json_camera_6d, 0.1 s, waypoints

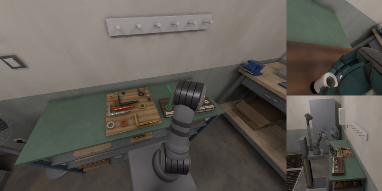R 373 45 769, 0 68 74, 66 -55 51, 25, tips 13 19 104, 18 56 105, 3 57 105. Base. Camera 688, 0 -68 -73
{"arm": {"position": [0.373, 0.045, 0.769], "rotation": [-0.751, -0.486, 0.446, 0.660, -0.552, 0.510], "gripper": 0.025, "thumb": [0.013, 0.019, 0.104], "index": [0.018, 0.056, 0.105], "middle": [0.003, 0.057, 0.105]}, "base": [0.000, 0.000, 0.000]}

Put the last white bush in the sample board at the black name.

{"arm": {"position": [0.374, 0.053, 0.777], "rotation": [-0.761, -0.475, 0.442, 0.649, -0.561, 0.514], "gripper": 0.011, "thumb": [0.015, 0.036, 0.099], "index": [0.017, 0.045, 0.102], "middle": [0.004, 0.051, 0.103]}, "base": [0.000, 0.000, 0.000]}
